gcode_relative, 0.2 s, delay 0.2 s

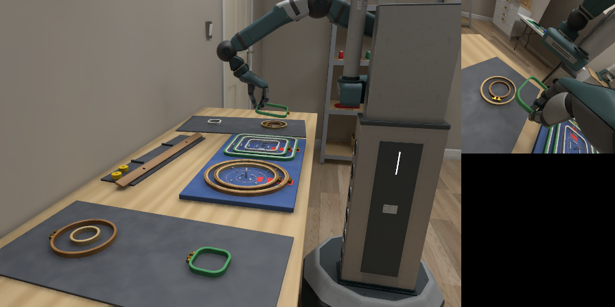R -13 503 118, 11 0 -99, 4 -100 0, 0, tips 15 39 125, 21 54 125, 4 54 125. Base. Camera -1344 290 400, 91 22 -34, 23 -97 0

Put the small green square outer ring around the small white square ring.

M100 (middle) 0.3 1.1 1.1
M100 (base) -58.0 0.1 -0.3
